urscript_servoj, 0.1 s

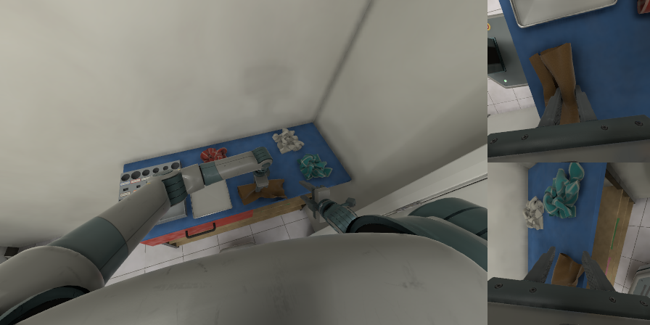R joints -38 33 -5 130 -1 -45 -57, 365 -346 873, 71 1 -71, -71 0 -71, 61. L joints 46 -5 -87 74 46 -84 -10, 454 -156 804, -1 0 -100, 100 0 -1, 27. Torso joints 900. Base. Head -12 58. Camera 118 -16 1611, 52 -11 -85, -21 -98 0
servoj([-0.6682, 0.5698, -0.0804, 2.2700, -0.0212, -0.7926, -0.9870]) # right
rq_move(134) # right
servoj([0.7982, -0.0897, -1.5226, 1.2832, 0.8053, -1.4674, -0.1716]) # left
rq_move(201) # left
set_torso([0.900])
set_base([0.000, 0.000, 0.0000])
set_head([-0.2101, 1.0137])

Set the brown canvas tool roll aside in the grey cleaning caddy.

servoj([-0.6675, 0.5711, -0.0801, 2.2708, -0.0194, -0.7942, -0.9867]) # right
servoj([0.7980, -0.0901, -1.5247, 1.2840, 0.8013, -1.4687, -0.1683]) # left
rq_move(220) # left
